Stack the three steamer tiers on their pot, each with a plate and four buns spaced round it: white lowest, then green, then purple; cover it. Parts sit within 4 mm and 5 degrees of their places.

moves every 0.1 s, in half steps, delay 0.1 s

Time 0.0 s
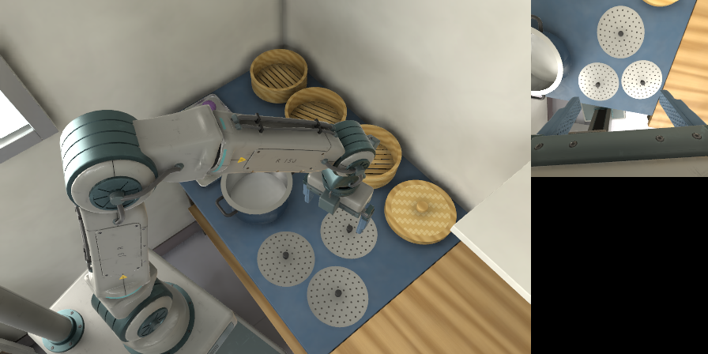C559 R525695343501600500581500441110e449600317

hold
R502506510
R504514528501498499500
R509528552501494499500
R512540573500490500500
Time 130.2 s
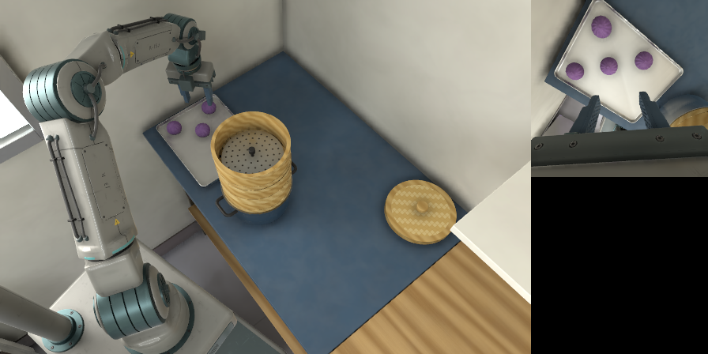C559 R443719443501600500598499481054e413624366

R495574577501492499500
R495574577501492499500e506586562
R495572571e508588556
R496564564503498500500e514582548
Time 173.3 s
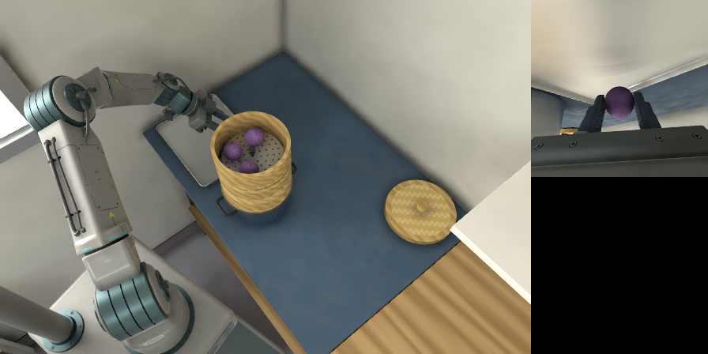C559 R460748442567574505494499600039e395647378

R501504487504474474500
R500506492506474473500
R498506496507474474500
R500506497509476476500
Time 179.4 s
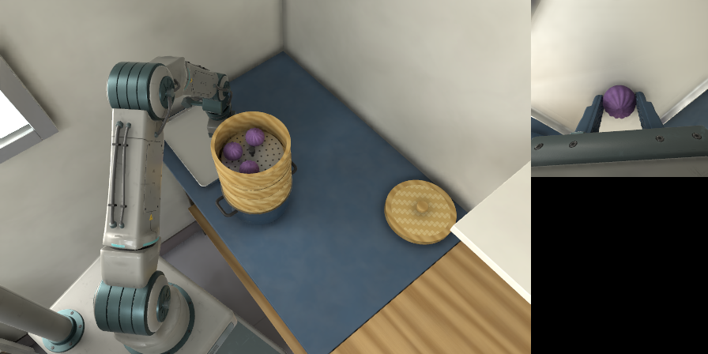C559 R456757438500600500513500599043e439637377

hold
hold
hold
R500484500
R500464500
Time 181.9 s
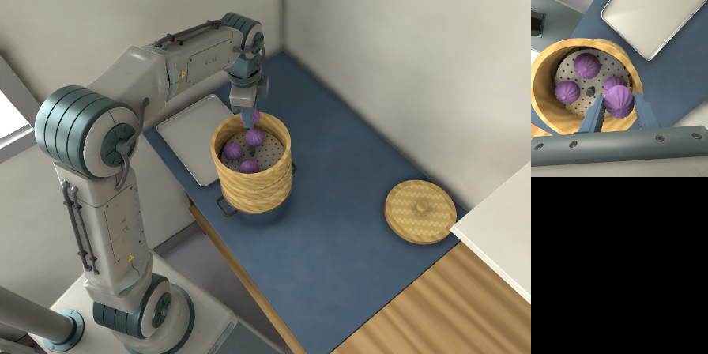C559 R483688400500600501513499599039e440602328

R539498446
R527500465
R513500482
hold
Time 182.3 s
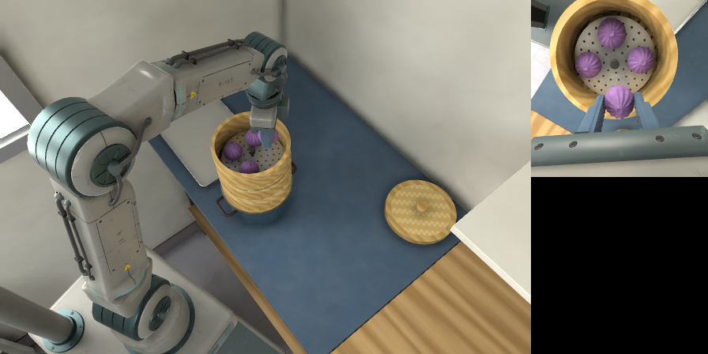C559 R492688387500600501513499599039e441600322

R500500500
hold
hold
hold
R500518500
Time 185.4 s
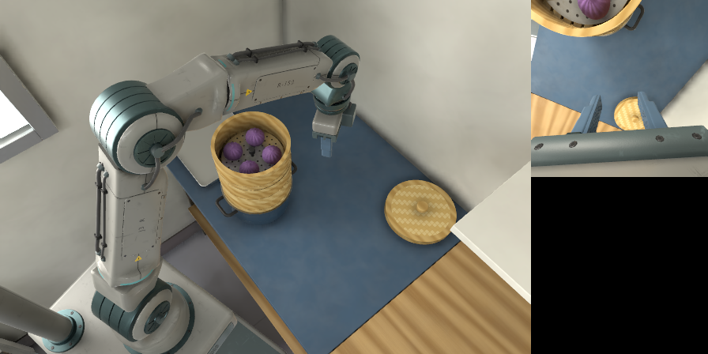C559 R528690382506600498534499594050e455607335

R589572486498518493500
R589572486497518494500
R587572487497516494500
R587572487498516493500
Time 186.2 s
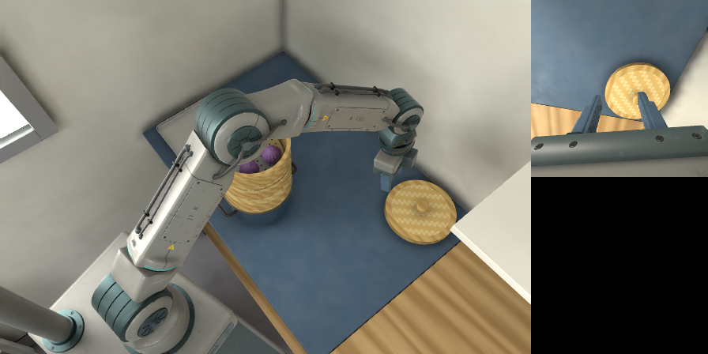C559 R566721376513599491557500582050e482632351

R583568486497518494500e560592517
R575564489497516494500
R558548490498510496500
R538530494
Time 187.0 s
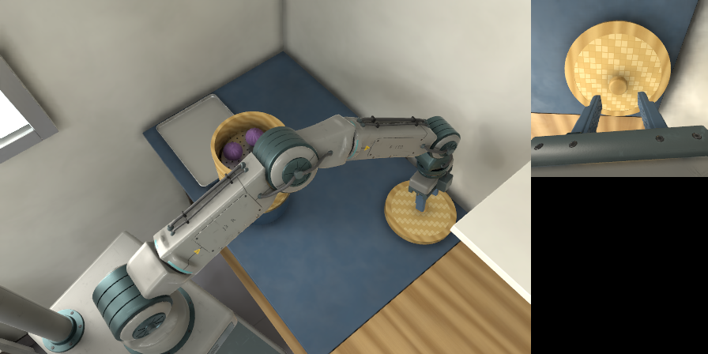C559 R589740372515598486569499572050e501658353

hold
R500510500
R500524500
R499538499
R499544499
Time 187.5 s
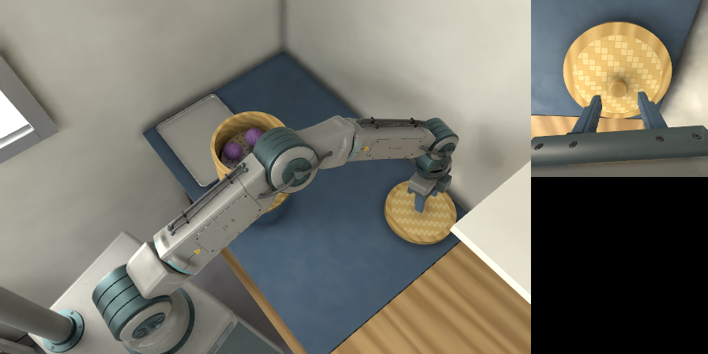C559 R589742373516598487569499573050e501659353

R501536499
R501526499
R500512500
hold
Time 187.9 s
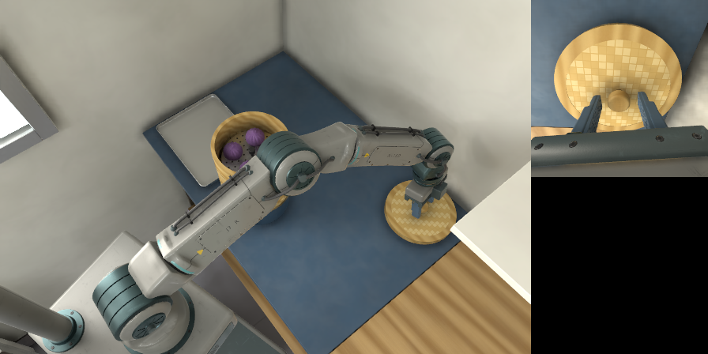C559 R589750372515598487569499573050e502663354

hold
R500498500500500500460
R499500499500500500460
R500500500500500500467
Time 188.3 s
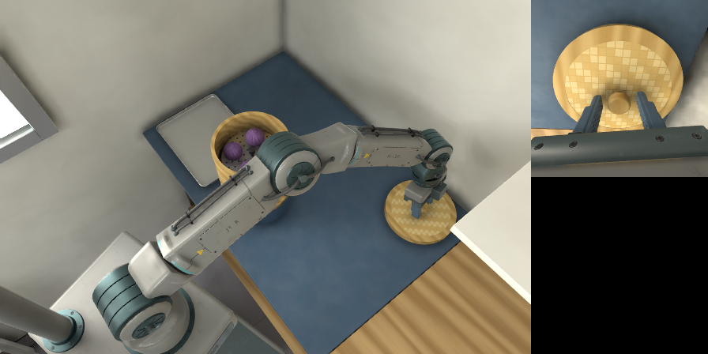C559 R589751373515598487569499573033e502663354

R500500500
hold
hold
R497484500
R493464502
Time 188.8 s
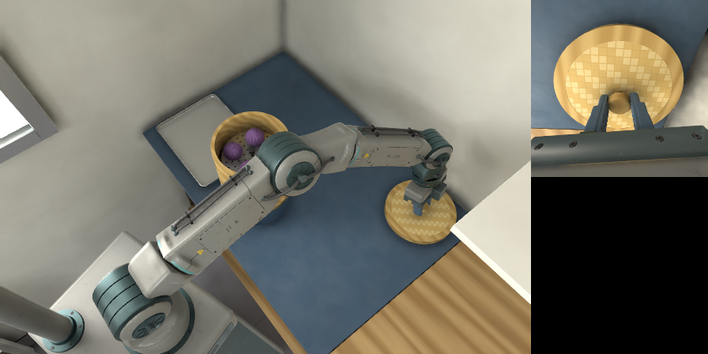C559 R589751373515598487569499573029e502663354

R479438505
R464422510
R447414514
R434416516e438424514
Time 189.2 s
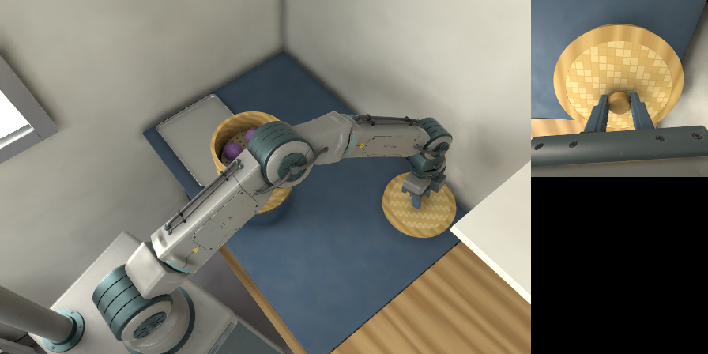C559 R585739374516598487569499573029e497653354

R429420519e433428512
R427422520
R426422519
R426422519
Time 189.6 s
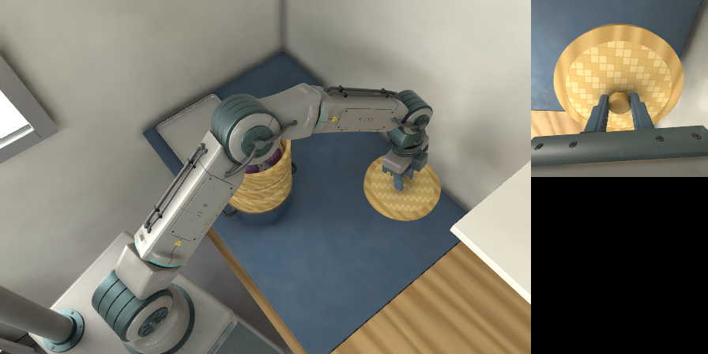C559 R570722378516598487569499573029e483637355

R426424522
R427424520
R427422520
R426422519
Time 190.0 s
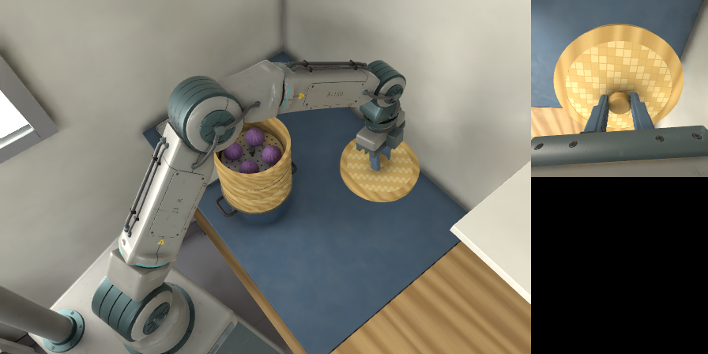C559 R554705382516598487569499573029e469624353

R424426520
R423428522
R419432524e442466480
R415438522
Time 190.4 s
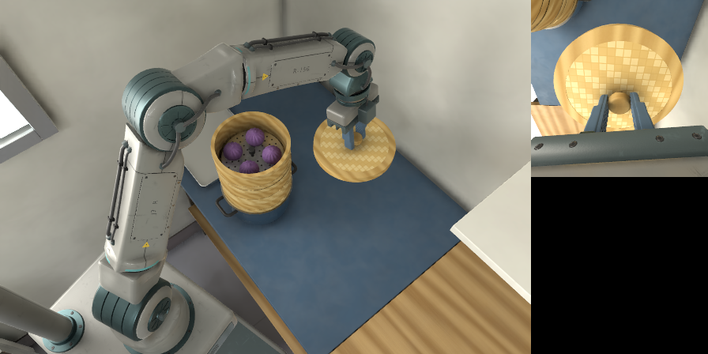C559 R537689386516598487569499573029e456614347

R411448524
R406456526
R402472527
R399486527497500500500
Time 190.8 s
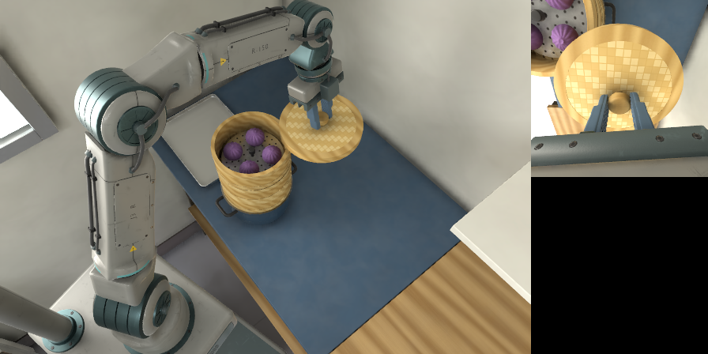C559 R518678391516598487569499572029e444607341

R402498527
R413504524
R440514516
R466520510
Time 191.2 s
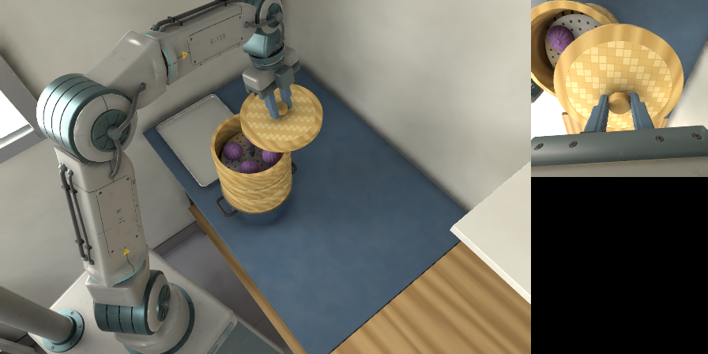C559 R497677397516598486569499572029e436604336

R487514505
R497504500
hold
hold
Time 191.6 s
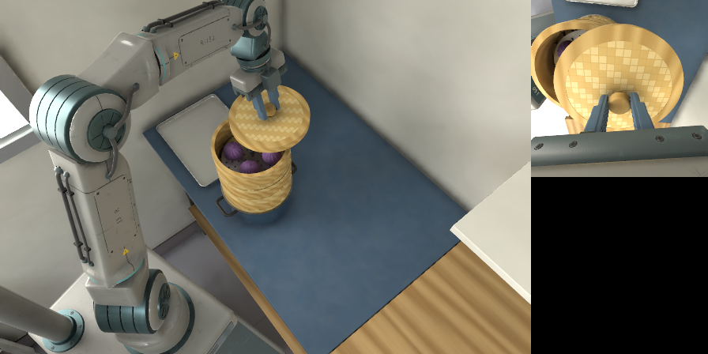C559 R493680398516598486569500572029e435604336

R488502489
R473506476
R459510462
R454512458
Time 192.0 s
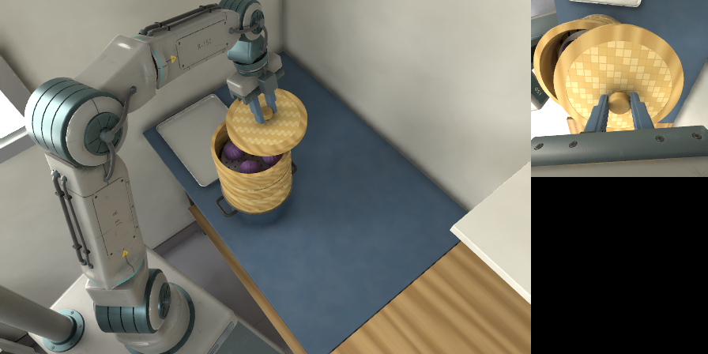C559 R490680396515598486569500572029e434603333

R460510466
R474506479
R488510489
R497512497
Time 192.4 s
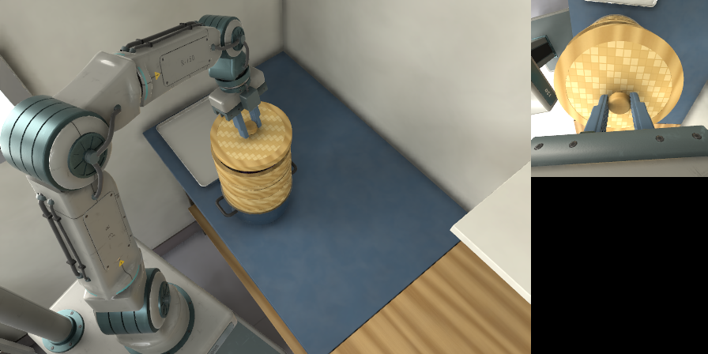C559 R482683389516598486569499572029e433600323

R500514500
R500512500
R501510499
R501510499500500500517
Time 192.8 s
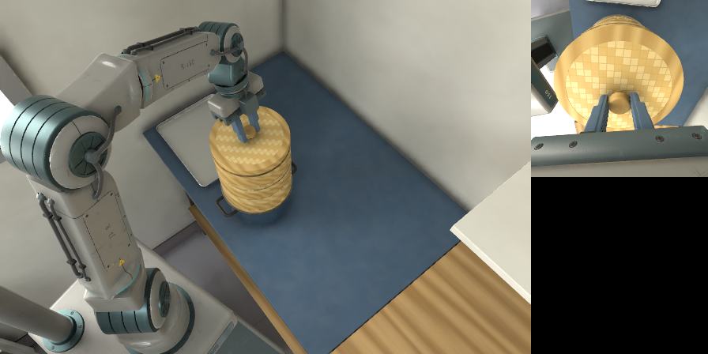C559 R482686388515598486569500572029e433600324

R500506500
hold
hold
hold
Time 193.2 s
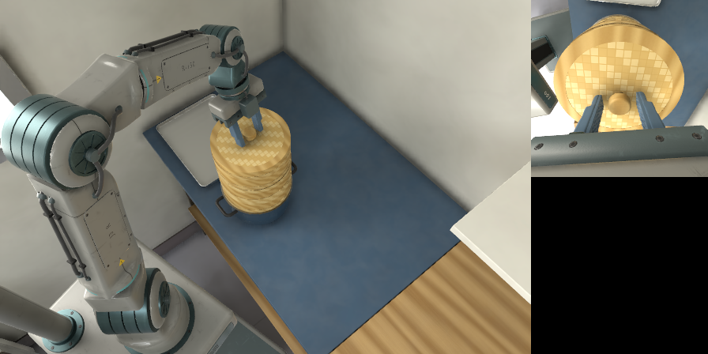C559 R482687388516598486569500572046e433600324

hold
R500484500
R498466496501500501540
R494444489503500500540
R491430483501500499540
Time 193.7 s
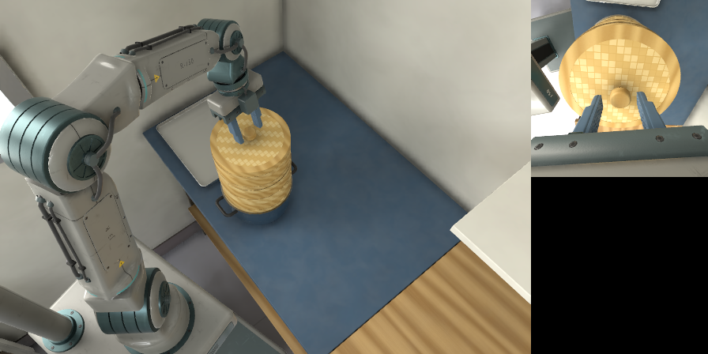C559 R482682388515598486569499572063e433600323

R485430475500500500532
R482440473
R485458475
R489474482
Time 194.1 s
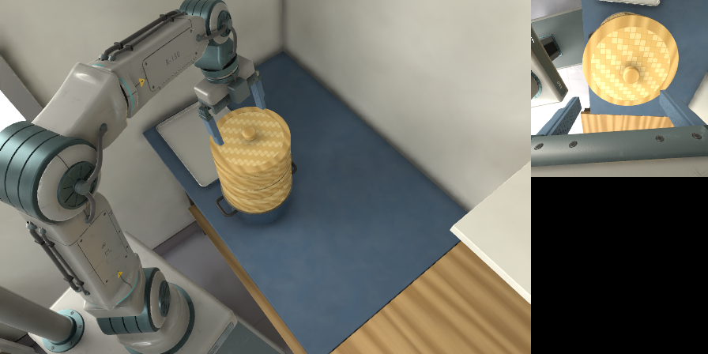C559 R478668382515598487569499572110e432598312

R495488490
hold
R500500500
hold
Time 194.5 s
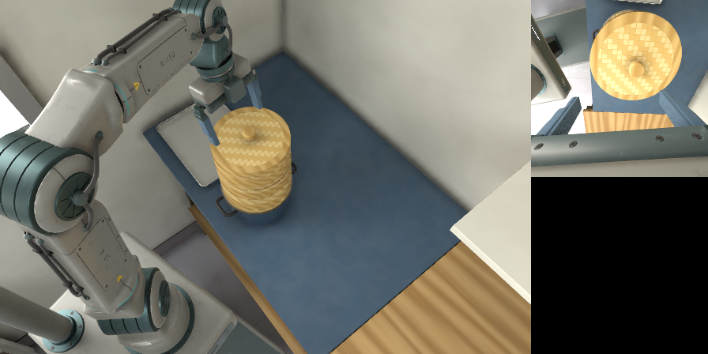C559 R477666380515598487569499572110e432597309

hold
hold
hold
hold
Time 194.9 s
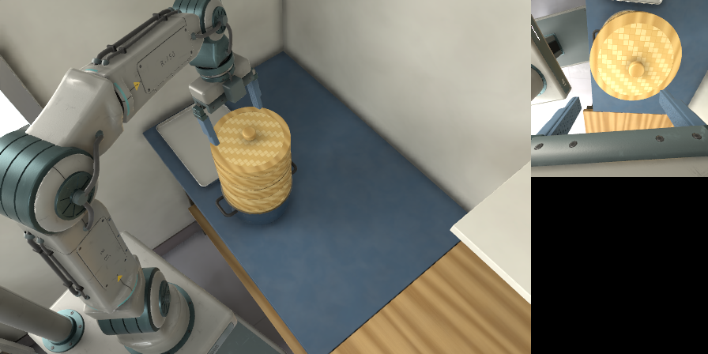C559 R477666380515598487569499572110e432597309

hold
hold
hold
hold
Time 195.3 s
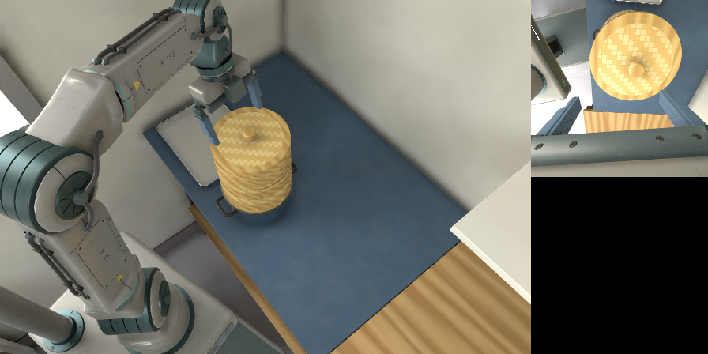C559 R477666380515598487569499572110e432597309

done
